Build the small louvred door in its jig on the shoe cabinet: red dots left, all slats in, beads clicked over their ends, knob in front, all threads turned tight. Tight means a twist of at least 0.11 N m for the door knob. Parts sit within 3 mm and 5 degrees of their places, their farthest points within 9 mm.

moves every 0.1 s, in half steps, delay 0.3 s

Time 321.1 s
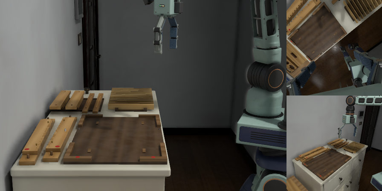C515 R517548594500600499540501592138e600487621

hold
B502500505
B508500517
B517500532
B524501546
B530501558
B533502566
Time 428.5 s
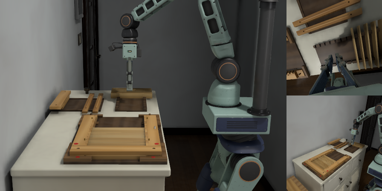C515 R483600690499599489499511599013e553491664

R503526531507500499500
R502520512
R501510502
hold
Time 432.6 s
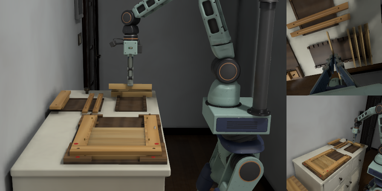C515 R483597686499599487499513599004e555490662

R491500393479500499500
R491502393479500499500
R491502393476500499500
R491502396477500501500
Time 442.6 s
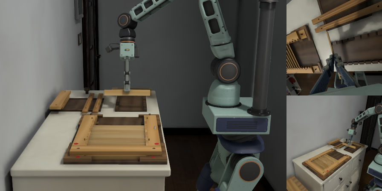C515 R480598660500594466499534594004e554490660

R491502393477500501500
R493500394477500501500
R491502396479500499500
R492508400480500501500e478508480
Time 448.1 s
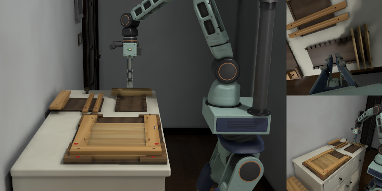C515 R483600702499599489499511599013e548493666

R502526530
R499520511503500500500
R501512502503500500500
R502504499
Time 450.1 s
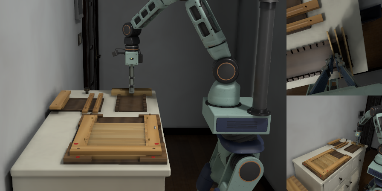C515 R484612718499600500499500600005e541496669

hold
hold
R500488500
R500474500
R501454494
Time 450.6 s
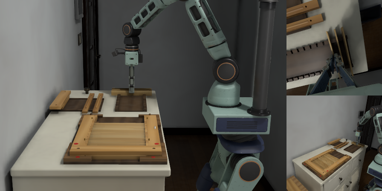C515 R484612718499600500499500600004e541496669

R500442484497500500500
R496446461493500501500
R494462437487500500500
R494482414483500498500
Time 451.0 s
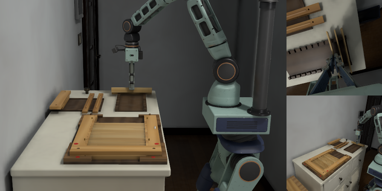C515 R484604717499600499499501600004e546494668

R491496398480500498500
R490500391479500499500
R490502391476500499500
R491502393476500499500
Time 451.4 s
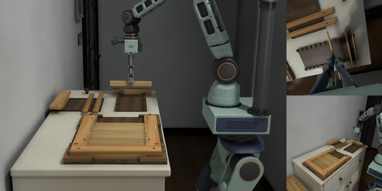C515 R483597702499599490499510599004e551492665

R491502393477500501500
R491500393479500499500
R491500393479500499500
R491502393477500501500
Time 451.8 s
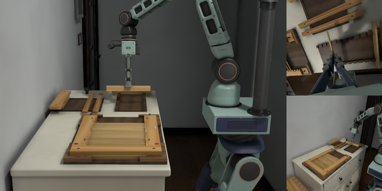C515 R481598678500596473499527596004e552491663

R491502396477500501500e494502484
R491500396479500499500
R490502394479500499500
R490500394477500501500
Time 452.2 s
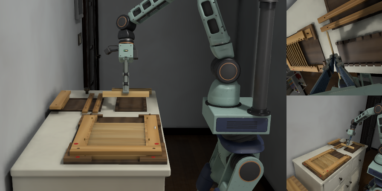C515 R480598654500591458499542591004e552491660

R491502396479500499500
R494508399480500501500
R494514409483500501500
R497520427488500502500
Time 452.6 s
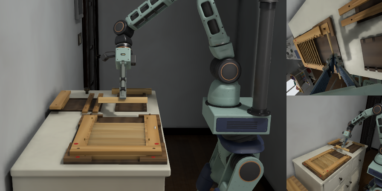C515 R478598631501583444499556583004e549492657

R495526447493502501500
R497522466
R500516484
R501508494
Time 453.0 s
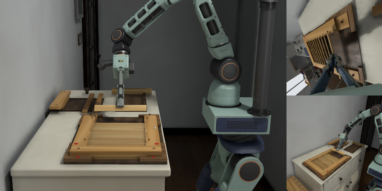C515 R477601612501577436499564577004e544494654

hold
hold
hold
hold
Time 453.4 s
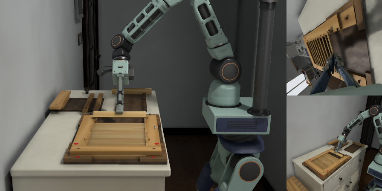C515 R476604608500576435499565576004e543495654

R500502500498500501500
R502506499497502503500
R503510495497502503500
R502512490
R499518483502498499500
R498524478500496497500
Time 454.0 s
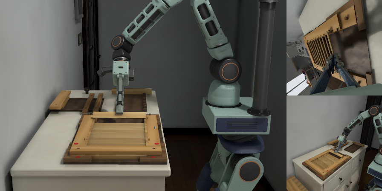C515 R477605608499575434499566575004e543495654

R499524480500498497500
R501518486
R501508492
hold
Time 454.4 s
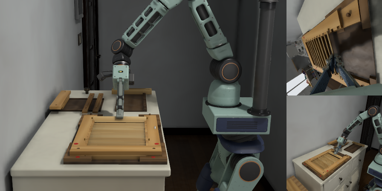C515 R476610604501575434499566575004e539497652

R500500500
hold
hold
hold
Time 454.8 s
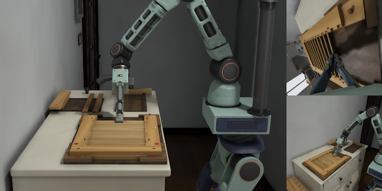C515 R477611603501575434499566575004e538498652

R500500500500500500510
R500500500500500500507
hold
hold
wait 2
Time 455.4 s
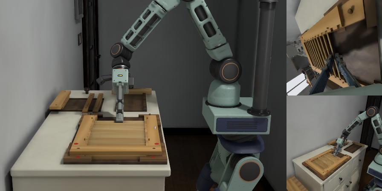C515 R477611603501575434499566575013e539498652

R499492508
R498480517
R498464535
R501454554503500500500
R504460580508500501500
R505474597513500500500
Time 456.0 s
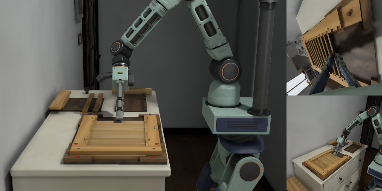C515 R476607607501575434499566575013e541496654

R506488607517500499500
R507498609520498499500
R507500609520498499500
R508500610520500499500
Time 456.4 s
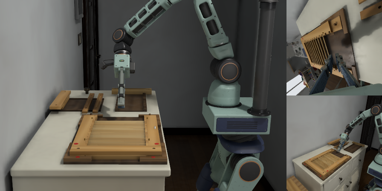C515 R477601627500581441499559581013e548493658

R508500610521500501500e507496505
R508500610521500501500
R508500610523500499500
R507500611523500499500
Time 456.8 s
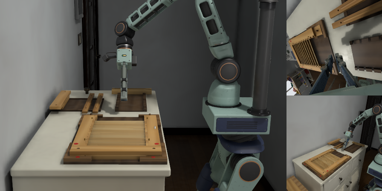C515 R479600651500589454499546589013e550492660

R507500609521500501500
R507500609521500501500
R508500610521500501500
R507500611521500501500
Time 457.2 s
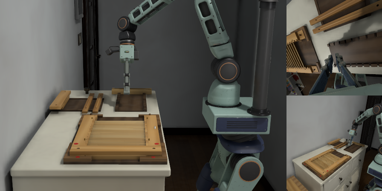C515 R481600675499595468499532595013e550492663

R508500610520500499500
R507500609520500499500
R507502606521500501500
R507504596521500501500
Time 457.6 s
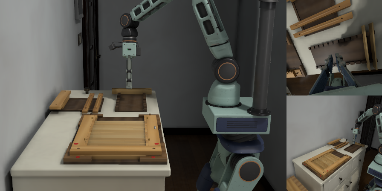C515 R482600700499599483499517599013e547493666

R506514576516500500500
R505524556511500501500
R502526530
R501520510
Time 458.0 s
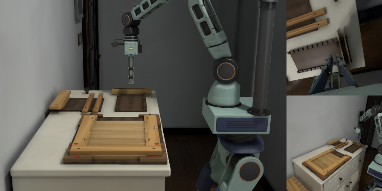C515 R484602721499600496499504600013e543495670

R498512501502500499500
hold
hold
hold
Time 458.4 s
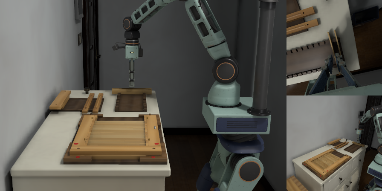C515 R484606725499600499499501600013e541497671

R500506500
R500512500
R500520500
R502522499
R500520500e491506495
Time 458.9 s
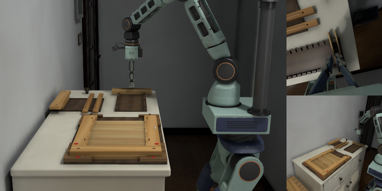C515 R484607725499600499499501600013e540497671

R500512500
R500506500
hold
hold
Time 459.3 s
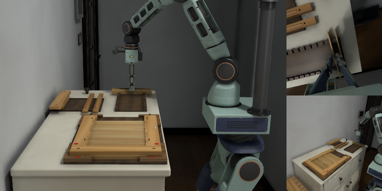C515 R484611725499600499499501600013e538498671

R500500500501500502487
hold
hold
hold
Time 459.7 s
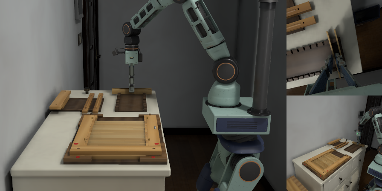C515 R484612725499600499499501600013e538498671

hold
hold
hold
hold
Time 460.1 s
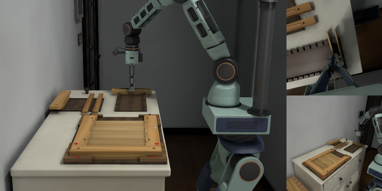C515 R484612725499600500499500600004e538498671

R500488500
R500474500
R501454494499500498500
R498442486
R496446461492500499500
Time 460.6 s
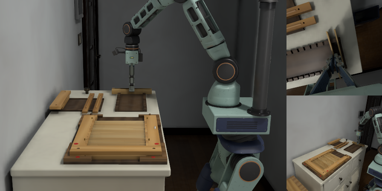C515 R484610725499600500499500600004e540497671

R495462434486500499500
R492482413483500498500
R491496398482500500500
R491500393479500499500
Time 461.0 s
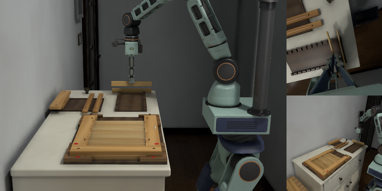C515 R484599719499600496499504600004e545494668

R492500390477500501500
R491502393477500501500
R491502393479500499500
R491502393479500499500
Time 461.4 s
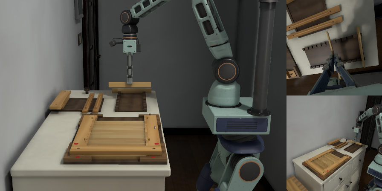C515 R482597696500598482499518598004e549492665

R491500393477500501500
R491500393476500499500
R490502394479500499500
R490502394479500499500
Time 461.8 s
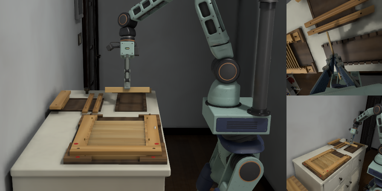C515 R480598672500594467499533594004e551492663

R491500393477500501500
R493500394477500501500
R493502394479500499500e487504482
R491506398480500501500e483506480
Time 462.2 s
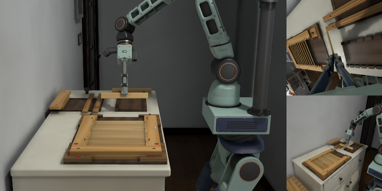C515 R478598649500588452499548588004e550492660

R491514408483500501500
R495522426487502500500
R498526447493502501500
R500522469
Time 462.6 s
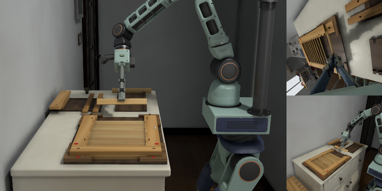C515 R477599626501579439499561579004e546494657

R500516482
hold
hold
hold
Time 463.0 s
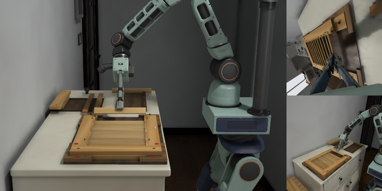C515 R476604615500576435499565576004e543495655

hold
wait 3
R500502500497502503500
R502506499497504505500
R503510495
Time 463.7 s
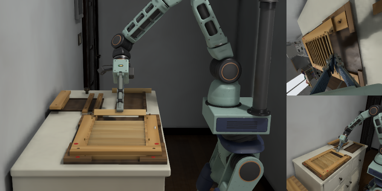C515 R476604615500576435499565576004e543495655

R502514490500500500500
R499520483500498497500
R498526478500496497500
R499526480
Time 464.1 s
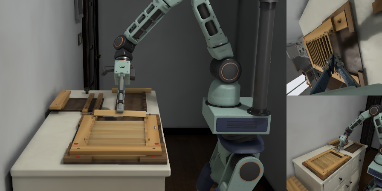C515 R477606614497575434499566575004e543495655

R500518484
R501510492
hold
hold
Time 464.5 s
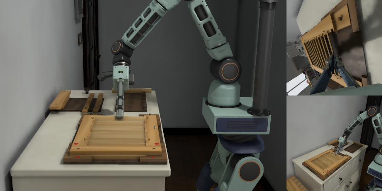C515 R476610610500575434499566575004e539497654

R500500500500500500510
R500500500500500500507
hold
hold
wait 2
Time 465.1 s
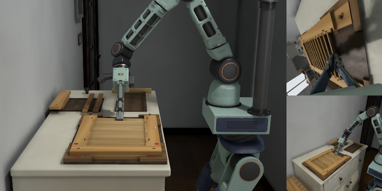C515 R477611609500575434499566575004e539497653

hold
hold
hold
hold
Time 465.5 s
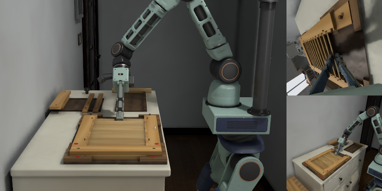C515 R476611609500575434499566575013e539497653

R499492508
R500480518
R499464537
R501454554503500500500
R503462578508500501500
R505476597514500498500
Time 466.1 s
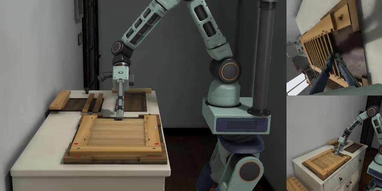C515 R476608612500575434499566575013e541496655

R507488606517500499500
R507496609520500499500
R507498611521498501500
R508500610520498499500
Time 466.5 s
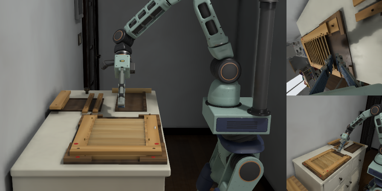C515 R477601630500580440499560580013e547493659

R508502610520500499500
R507502609521500501500
R507500609521500501500
R507498611523500499500
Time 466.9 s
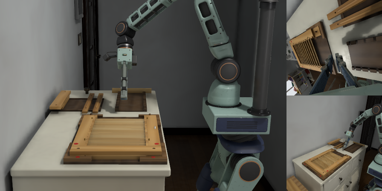C515 R479600655500588452499548588013e549492662

R508500610522500498500e490504506
R508500610520500499500e487506506
R507500609521500501500
R508500610521500501500
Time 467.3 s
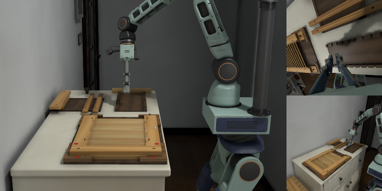C515 R481600679499594467499533594013e548493665

R507500609521500501500
R507500609521500501500
R506500604521500501500
R508504597520500499500
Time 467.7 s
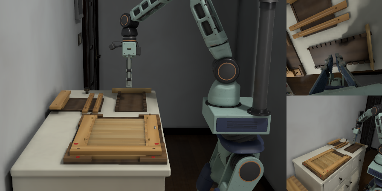C515 R482600703499598481499519598013e544495668

R507514577516500500500
R503524557511500501500
R502526530
R501522510504500499500
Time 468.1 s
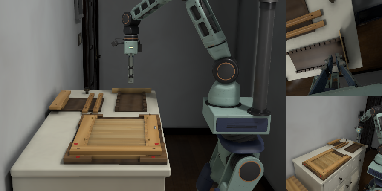C515 R484601726499600495499505600013e540497672

R500510500503500500500
hold
R500500500
hold
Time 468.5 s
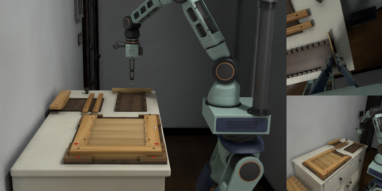C515 R484606731499600500499500600013e538499673

R500502500
R500506500
R500512500
R500518500
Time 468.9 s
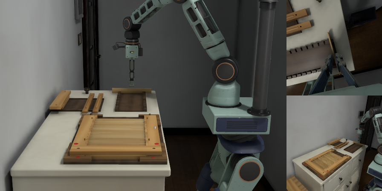C515 R484606731499600500499500600013e538499673

R500522500
R500518500
R500512500
R500506500
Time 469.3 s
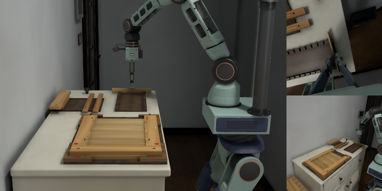C515 R484610731499600500499500600013e537500674

hold
hold
R500500500500500500487
hold
